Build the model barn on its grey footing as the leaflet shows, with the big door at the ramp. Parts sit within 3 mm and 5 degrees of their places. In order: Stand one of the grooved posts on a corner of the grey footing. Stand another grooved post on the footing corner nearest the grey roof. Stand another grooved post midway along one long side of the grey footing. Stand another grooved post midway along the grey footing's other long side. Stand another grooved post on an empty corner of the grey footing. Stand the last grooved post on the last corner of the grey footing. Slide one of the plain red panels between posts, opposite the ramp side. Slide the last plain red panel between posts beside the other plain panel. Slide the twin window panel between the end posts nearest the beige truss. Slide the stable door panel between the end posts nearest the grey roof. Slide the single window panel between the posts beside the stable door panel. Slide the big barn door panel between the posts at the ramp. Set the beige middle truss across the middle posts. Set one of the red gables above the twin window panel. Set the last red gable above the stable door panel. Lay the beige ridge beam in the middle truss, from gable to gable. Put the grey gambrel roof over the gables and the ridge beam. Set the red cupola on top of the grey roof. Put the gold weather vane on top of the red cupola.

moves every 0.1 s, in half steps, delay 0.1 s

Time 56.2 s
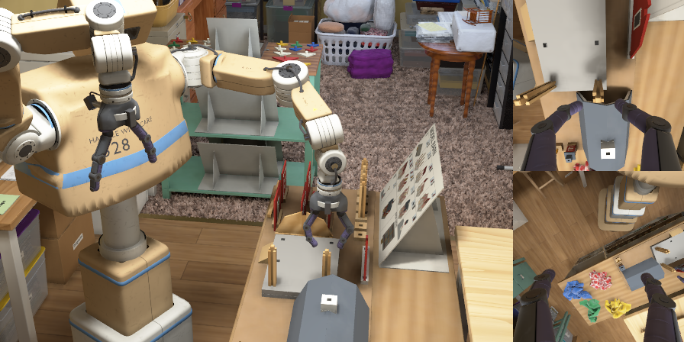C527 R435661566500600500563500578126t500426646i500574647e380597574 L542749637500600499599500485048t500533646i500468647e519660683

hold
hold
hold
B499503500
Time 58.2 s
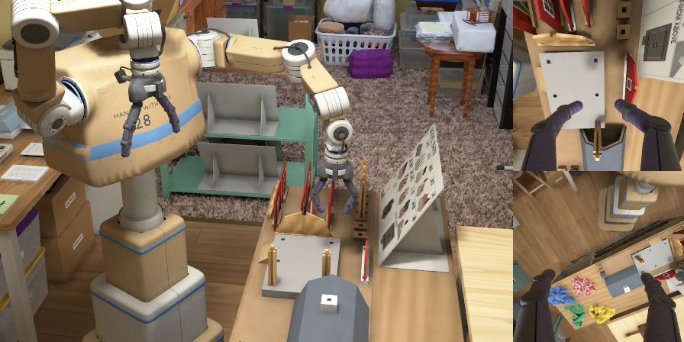C527 R443661603500600500562500579126t500426646i500574647e388597610 L549747676500600500599500486048t500533646i500468647e526659721

hold
hold
L506498523
L517500547
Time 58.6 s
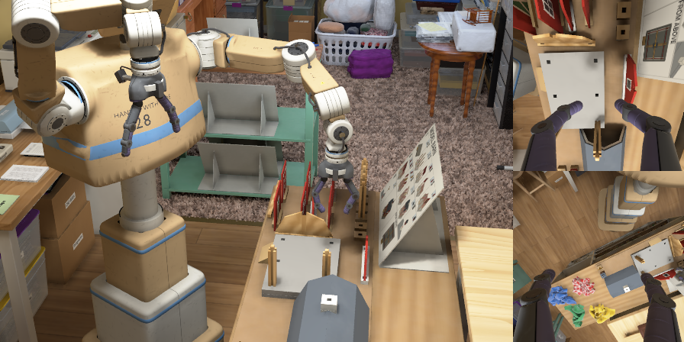C527 R443661602500600500562500579126t500426646i500574647e388597610 L550748677500600500599500487048t500533646i500468647e527659723

L530502569
L535504585
L539506593
L538506589
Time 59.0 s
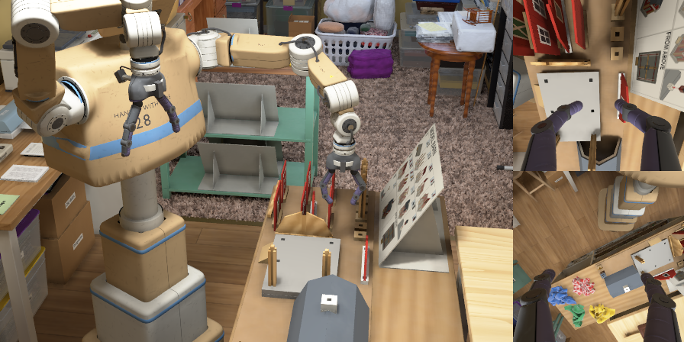C527 R443661603500600500562500579126t500426646i500574647e388597610 L558749694500600499599500486048t500533646i500468647e532659737

L538504589501500502500
L538504590
L538504590
L538504590
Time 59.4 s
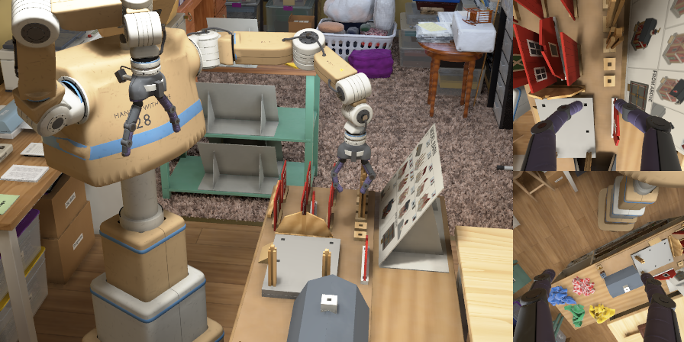C527 R443661603500600500562500579126t500426646i500574647e388597610 L567751713498600500599502486048t500533646i500468647e533659749

L538504589500502500500
L534504581
L526502566
L516500544
